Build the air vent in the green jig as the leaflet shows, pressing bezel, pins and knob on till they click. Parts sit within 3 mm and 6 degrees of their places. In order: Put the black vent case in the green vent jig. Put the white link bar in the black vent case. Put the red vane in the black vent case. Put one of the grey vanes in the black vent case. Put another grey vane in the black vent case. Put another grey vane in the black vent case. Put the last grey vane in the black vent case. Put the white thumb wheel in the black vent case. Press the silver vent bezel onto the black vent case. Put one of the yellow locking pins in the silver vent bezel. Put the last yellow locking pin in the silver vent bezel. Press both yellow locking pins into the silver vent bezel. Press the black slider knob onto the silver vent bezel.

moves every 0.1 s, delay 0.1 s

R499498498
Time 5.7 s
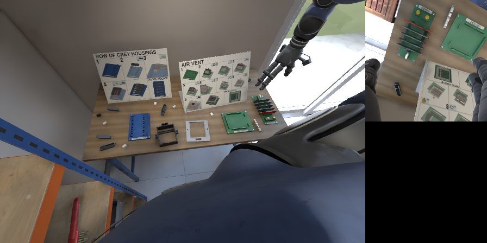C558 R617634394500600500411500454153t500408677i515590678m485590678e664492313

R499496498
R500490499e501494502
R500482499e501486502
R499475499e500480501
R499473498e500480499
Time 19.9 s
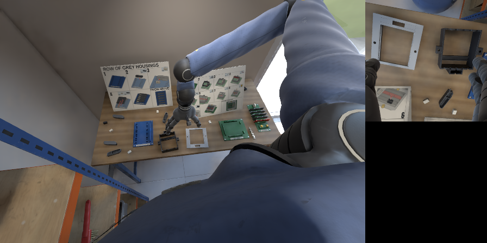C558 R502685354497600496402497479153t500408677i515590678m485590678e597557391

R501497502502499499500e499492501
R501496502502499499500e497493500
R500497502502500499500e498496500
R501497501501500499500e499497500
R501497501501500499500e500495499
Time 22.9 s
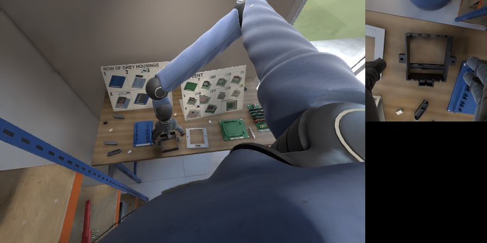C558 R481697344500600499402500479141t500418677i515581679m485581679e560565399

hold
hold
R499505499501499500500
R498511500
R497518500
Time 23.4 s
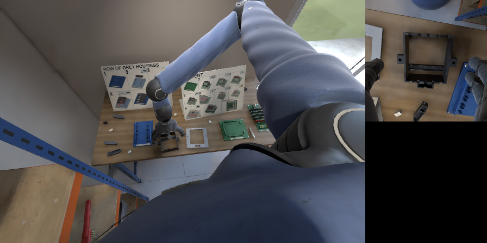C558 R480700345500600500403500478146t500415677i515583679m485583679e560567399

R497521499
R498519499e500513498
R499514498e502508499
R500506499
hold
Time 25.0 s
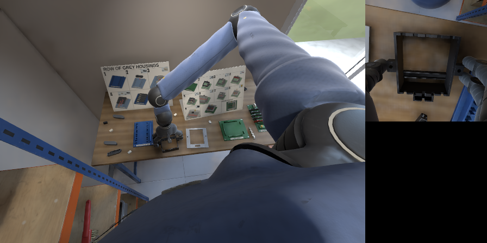C558 R480709345500600500403500478125t500424678i515571679m485571679e559573398

Rt500515501i500487501m500487501
hold
Rt500515501i500487501
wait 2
R499492499
R500482499
R502467499500501500500
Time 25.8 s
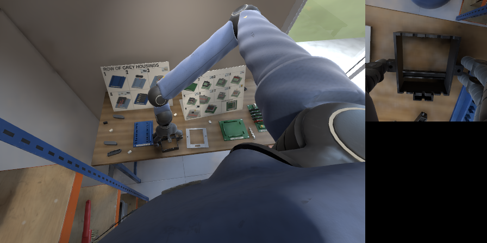C558 R480706345500600500403500478123t500425677i515570679m485570679e559571398

R507457500500503500500e515470502
R517458503501508500500e526471500
R528467505500513500500e540477496
R535481507500517500500e548486493
R538492508500518500500e551495489
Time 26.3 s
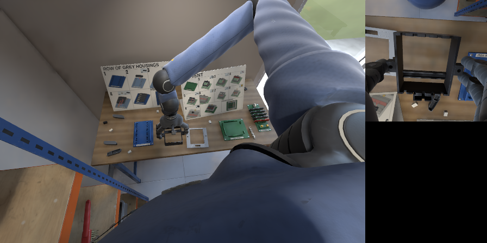C558 R491687347499600501400499496123t500425677i515570679m485570679e576557397

R539497508500518500500e553497487
R539499508501519500500
R539498508501519500500
R539498508501519499500
R539499508501519499500
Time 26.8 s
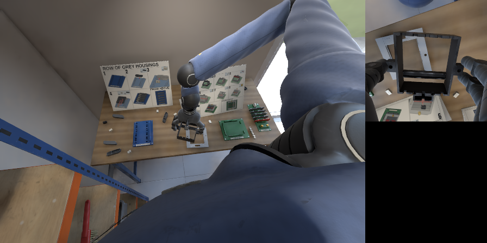C558 R512686353499600502405498532123t500425677i515570679m485570679e603556389

R539499508501518500500e553496475
R540499508501518500500
R539499508501519500500
R539499508501519499500
R538498508501518499500
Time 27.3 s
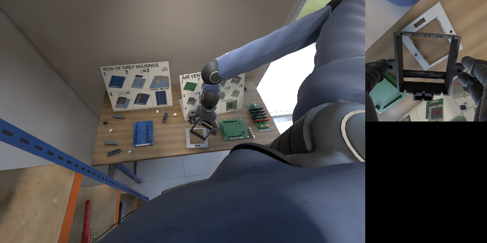C558 R534687358500600504422497563123t500425677i515570679m485570679e630556374

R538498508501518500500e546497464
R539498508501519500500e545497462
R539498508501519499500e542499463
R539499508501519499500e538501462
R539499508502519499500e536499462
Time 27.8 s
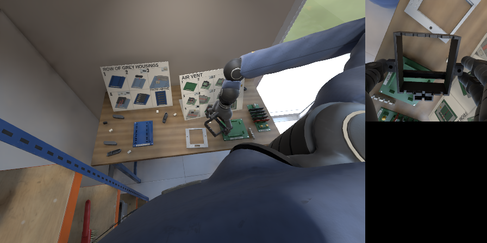C558 R558688364501600505453496588123t500425677i515570679m485570679e652555355

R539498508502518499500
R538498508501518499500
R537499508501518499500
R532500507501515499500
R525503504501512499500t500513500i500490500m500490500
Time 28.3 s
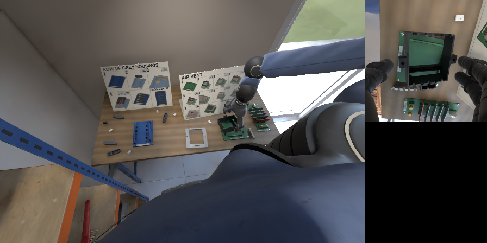C558 R576688368504600506481495598100t500437679i515560680m485560680e666555336

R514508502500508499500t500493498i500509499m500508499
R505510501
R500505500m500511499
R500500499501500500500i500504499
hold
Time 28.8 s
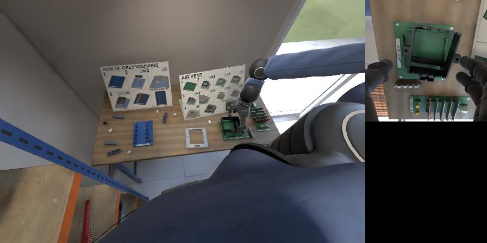C558 R581691369505600506488495599115t500431677i515568679m485568679e668556334

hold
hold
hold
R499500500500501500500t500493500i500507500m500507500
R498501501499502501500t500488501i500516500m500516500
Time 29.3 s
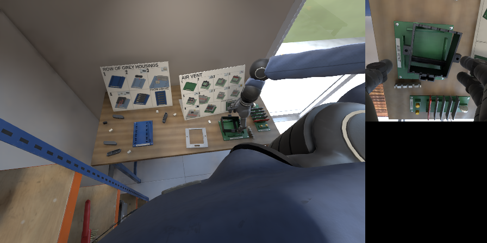C558 R580691369505600506488495599117t500430677i515569678m485569679e667556334

R497503503498504502500t500488501
R496505504498505502500t500490499m500509499
R495506505498506502500
R495506505498506502500t500497499
R497504503499504502500
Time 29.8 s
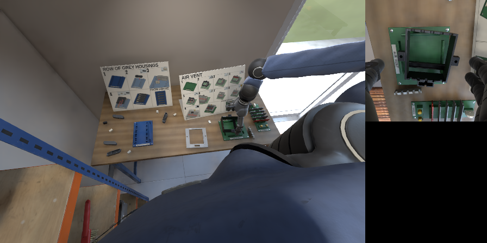C558 R579695372501600501498499600146t500416676i515584678m485583678e665556338

R498501501499503501500
R499499500
hold
hold
R499504499
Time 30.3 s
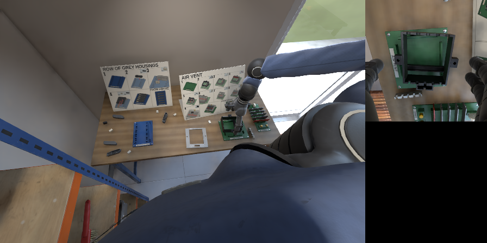C558 R578696373500600500500500600146t500415676i515584678m485583678e665556338

R499509499501500501500
R499512499
R500513499
R500512499
R500509499500500500500
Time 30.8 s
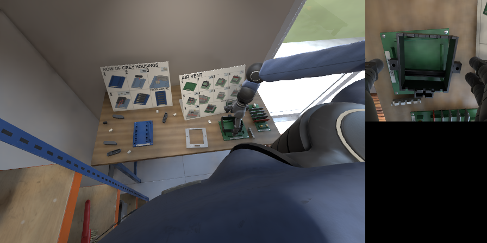C558 R578703373500600501500499600146t500415676i515584678m485583678e663557341

R499504498
R499500498
hold
hold
Rt500509500i500492500m500491500
